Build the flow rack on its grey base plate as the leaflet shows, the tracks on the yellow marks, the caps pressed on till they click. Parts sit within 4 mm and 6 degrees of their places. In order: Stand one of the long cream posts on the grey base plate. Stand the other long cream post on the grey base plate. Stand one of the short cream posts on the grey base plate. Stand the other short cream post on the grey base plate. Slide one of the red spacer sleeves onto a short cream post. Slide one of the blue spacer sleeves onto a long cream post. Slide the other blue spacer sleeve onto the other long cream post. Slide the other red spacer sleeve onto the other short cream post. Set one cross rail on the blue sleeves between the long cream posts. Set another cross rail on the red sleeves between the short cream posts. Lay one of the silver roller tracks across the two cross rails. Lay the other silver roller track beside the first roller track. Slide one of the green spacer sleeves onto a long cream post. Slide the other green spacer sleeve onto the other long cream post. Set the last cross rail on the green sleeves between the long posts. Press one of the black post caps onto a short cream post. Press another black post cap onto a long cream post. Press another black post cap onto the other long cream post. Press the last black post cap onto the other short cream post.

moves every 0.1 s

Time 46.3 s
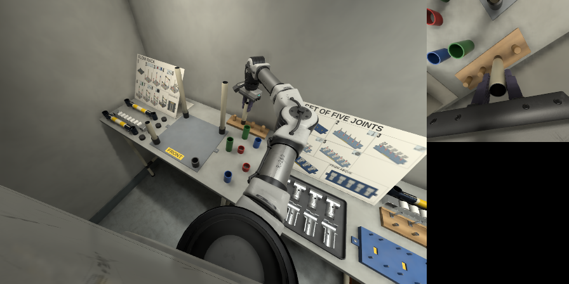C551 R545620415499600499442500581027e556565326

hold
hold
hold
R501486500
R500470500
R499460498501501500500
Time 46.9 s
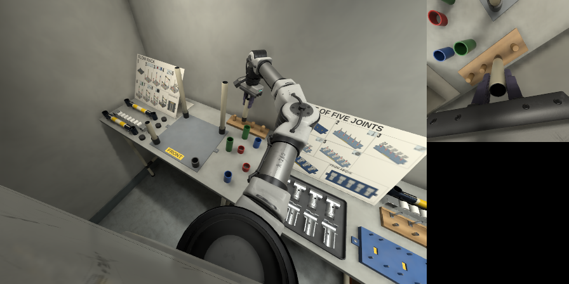C551 R546614415499600499442500581026e555562326

R498459493500503500500
R496463481500507500500
R493468468500511500500
R490472458500513500500
R488474454499515500500
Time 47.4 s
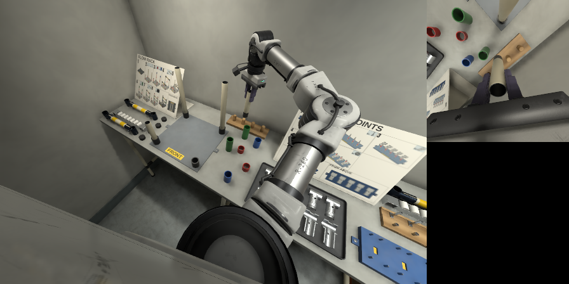C551 R543596403500600500454500589026e564551316

R486477454499516500500
R483479454499516501500
R478483454500516501500
R474486454500517501500
R469491456499517501500
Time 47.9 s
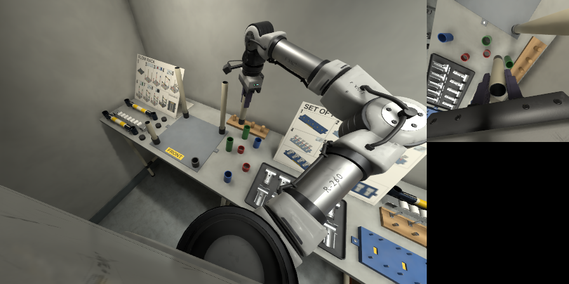C551 R531585376500600501486499599026e575542300

R466495458499516501500
R462500461499516500500
R460504463499516500500e502500497
R457509467500516501500e500505504
R456514471500517501500e497508511
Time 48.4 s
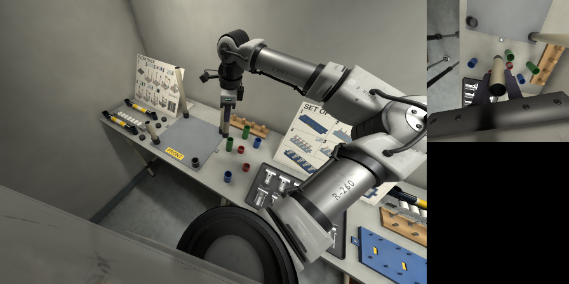C551 R510587357500600500516500599026e576539295

R455519476499517501500e493510518
R455523480500516501500e488506521
R455526484500515500500e484503524
R456527486500515500500e482513530
R458528488500515501500e481516530
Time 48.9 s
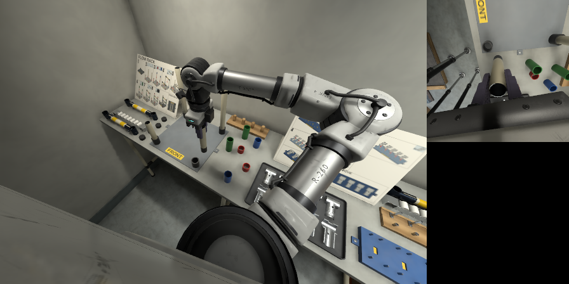C551 R489599348501600500541500591026e569543307

R463528490500513501500
R476526493500509500500
R488522497500504500500
R496514499
hold
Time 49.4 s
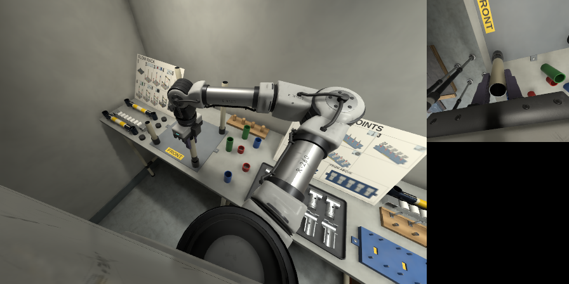C551 R478612345501600500553500585026e563547315

hold
hold
R500501500
R501503499500501501500
R501504499
R500505500499500500500
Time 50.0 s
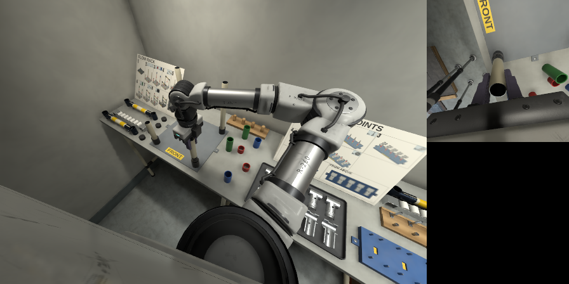C551 R478613345500600500554500584026e564548315

R500505500
R500505500500500500500
R500505500
R500505500
R500505500
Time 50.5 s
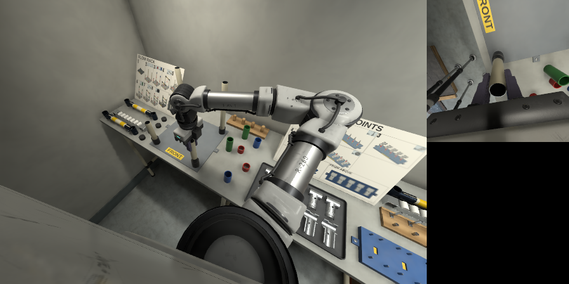C551 R478615345500600499554501584026e563549316

R500505500
R500505500
R500505500
R500505500
R500505500
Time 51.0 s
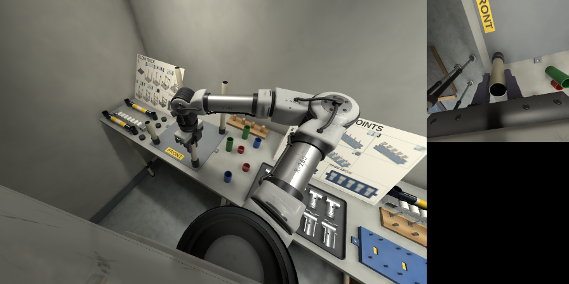C551 R478618345500600499554501584026e563550316

R500505500
R500505500
R500505500
R500504500
R500504500
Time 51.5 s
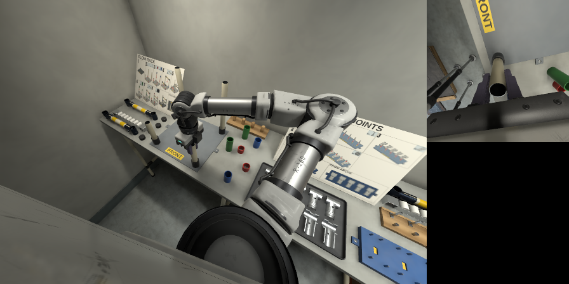C551 R478621345500600499554501584026e563552317

R500505500
R500506500
R500505500
R500503500
hold
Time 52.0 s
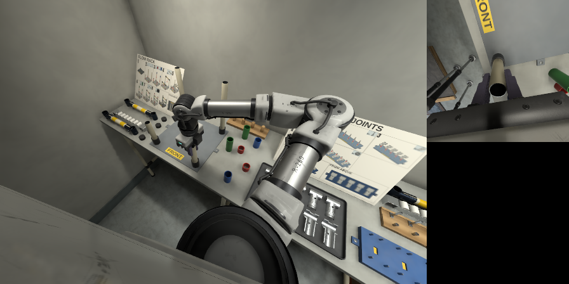C551 R478623345500600499554501584026e563553317

R500501500
hold
hold
R500500500
hold
hold
hold
R500500500500500500519
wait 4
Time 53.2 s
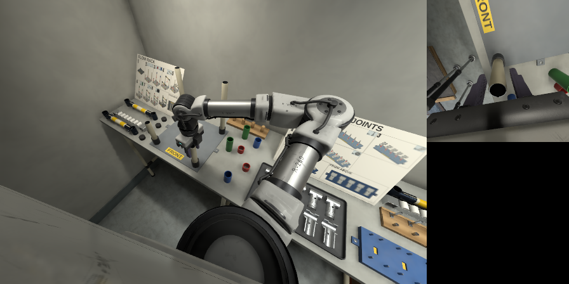C551 R478623345500600499554501584045e563553317

hold
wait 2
R500485500
R500471500
R503464500500500501500
R508466499501500502508
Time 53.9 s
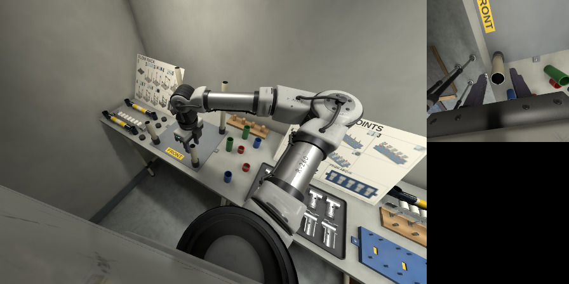C551 R479614345499600500554501584045e564548315

R521476498503500504500
R534489497504500507500
R545496497506500510500
R551499497507500511500
R553500496507500511500
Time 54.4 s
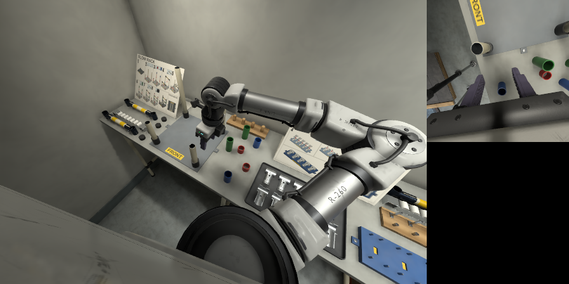C551 R497607343485599509553501584053e583554292

R552501496507500511500
R550507496507500512500
R547516496508500512500
R542527497508500512500
R536535498507500512500e499558446
